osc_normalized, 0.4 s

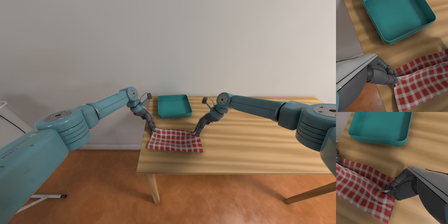R 545 -144 26, -61 54 -58, 67 -4 -74, 0, tips 14 44 123, 22 50 125, 4 49 126. L 575 77 26, -67 -46 -59, -67 3 74, 0, tips 15 -45 125, 23 -51 126, 4 -45 125. Base. Head 0 43. Camera 174 0 530, 73 0 -68, 0 -100 0

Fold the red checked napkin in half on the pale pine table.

[0.006, -0.001, -0.003, 0.000, 0.000, 0.000, 1.00, 0.000, 0.000, 0.000, 0.000, 0.000, 0.000, 0.000, 0.000, 0.000, 0.001, 0.000, -0.006, -0.004, 0.016, 0.000, 1.00, 0.000, 0.000, 0.000, 0.000, 0.000, 0.000, 0.000, 0.000, 0.000, 0.000, 0.000, 0.000, 0.000, 0.000]
